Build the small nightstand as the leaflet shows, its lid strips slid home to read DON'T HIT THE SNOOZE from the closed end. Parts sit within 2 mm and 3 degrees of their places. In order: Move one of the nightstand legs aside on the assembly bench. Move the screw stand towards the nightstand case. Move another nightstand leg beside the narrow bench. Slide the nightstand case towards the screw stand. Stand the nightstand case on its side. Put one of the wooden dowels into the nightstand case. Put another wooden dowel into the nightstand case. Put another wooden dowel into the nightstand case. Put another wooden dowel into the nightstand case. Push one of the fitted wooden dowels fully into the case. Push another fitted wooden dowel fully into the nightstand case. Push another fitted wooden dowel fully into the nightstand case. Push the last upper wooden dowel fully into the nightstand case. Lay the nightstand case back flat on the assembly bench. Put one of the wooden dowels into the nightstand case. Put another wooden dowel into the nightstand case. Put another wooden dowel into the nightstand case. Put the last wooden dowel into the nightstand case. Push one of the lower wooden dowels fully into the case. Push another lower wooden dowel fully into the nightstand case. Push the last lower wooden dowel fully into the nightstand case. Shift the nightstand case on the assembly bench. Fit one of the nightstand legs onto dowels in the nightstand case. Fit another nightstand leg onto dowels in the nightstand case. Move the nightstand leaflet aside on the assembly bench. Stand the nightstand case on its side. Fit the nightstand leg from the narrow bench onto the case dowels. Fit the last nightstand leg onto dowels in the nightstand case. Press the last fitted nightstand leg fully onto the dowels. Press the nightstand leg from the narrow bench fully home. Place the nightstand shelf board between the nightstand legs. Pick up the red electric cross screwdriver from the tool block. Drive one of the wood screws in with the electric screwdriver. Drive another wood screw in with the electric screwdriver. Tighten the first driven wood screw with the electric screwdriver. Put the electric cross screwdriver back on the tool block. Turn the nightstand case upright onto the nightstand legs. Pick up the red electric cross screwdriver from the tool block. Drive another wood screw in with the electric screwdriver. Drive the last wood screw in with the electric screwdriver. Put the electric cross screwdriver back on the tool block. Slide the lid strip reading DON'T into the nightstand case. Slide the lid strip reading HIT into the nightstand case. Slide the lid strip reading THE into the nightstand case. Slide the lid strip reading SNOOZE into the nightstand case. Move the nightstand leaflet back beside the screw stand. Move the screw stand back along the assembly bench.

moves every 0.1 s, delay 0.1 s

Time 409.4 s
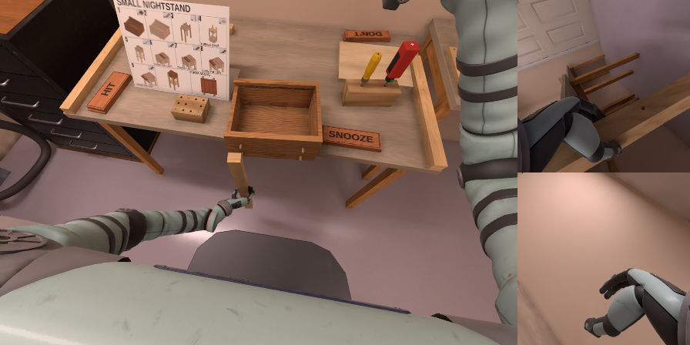C565 R551540365493571570494429570044t512511604i517567605m503568605e594578283 L479700323509544589400503508034t512485604i518439606m503438605e420616268 E509558

L502498500
L503498501t503467489
L503497501
L503497500
L502497500
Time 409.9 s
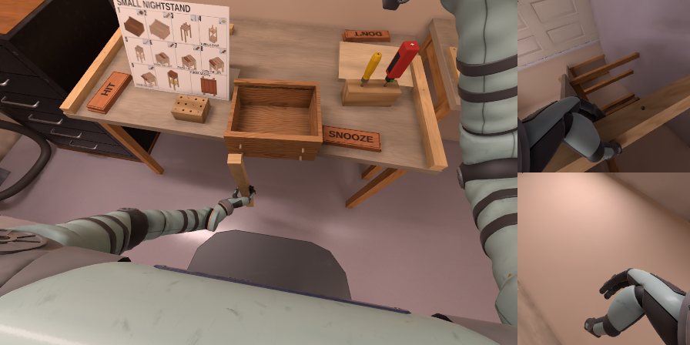C565 R551540365493571570494429570044t512511604i517567605m503568605e594578283 L480700324509544589400503508034t513485604i518439606m503439605e421616269 E509558

hold
L500498499
hold
hold
hold
